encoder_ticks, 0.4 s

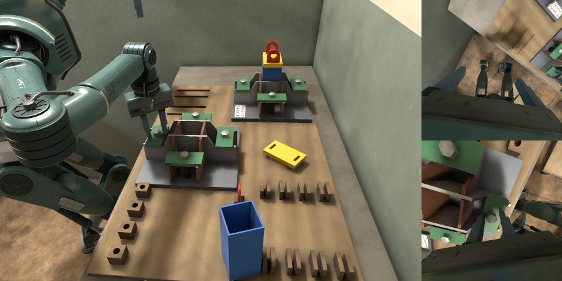R joints 73 82 -75 136 -94 89 -38, 310 -299 99, 3 1 -100, -100 -3 -3, 33. L joints 118 28 -83 101 -61 104 -108, 375 76 326, 0 0 -100, -11 -99 0, 110. Torso joints 323. Base. Camera 227 -968 549, 27 75 -60, 93 -37 -5
2884,2978,1191,3600,979,3063,1621,33,3393,2364,1099,3197,1353,3227,818,110,323,0,0,2048

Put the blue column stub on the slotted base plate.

2952,3045,1271,3530,1091,3160,1506,76,3393,2364,1099,3197,1353,3227,818,110,323,0,0,2048
